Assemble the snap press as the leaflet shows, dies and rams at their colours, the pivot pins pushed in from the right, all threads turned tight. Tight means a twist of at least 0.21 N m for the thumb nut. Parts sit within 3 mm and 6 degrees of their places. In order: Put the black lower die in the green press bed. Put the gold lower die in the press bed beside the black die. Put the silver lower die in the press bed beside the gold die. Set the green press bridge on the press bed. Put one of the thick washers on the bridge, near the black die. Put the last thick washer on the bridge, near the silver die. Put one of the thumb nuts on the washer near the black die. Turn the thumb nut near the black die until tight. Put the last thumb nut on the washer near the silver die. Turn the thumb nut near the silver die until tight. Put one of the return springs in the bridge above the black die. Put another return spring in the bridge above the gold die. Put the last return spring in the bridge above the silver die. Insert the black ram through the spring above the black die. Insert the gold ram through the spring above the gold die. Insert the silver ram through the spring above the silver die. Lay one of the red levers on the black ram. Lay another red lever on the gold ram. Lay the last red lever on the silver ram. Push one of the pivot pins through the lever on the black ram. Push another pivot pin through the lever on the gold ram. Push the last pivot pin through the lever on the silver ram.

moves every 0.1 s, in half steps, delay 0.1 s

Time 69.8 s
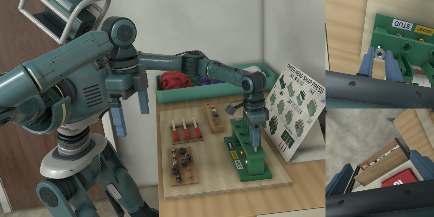C522 R474578433500600500537500593110e411546399 L561643504500600501495499600021e518585565

L502512499
L500516500
L500518500
L500518500
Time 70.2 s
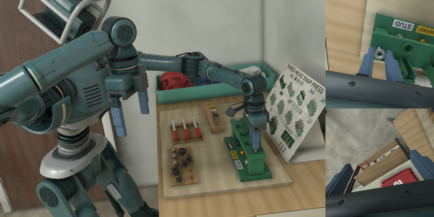C522 R474578433500600500537500593110e411546399 L561646504500600501495499600021e518586565

L500518500
L500518500
L500516500500500500497
L499510498
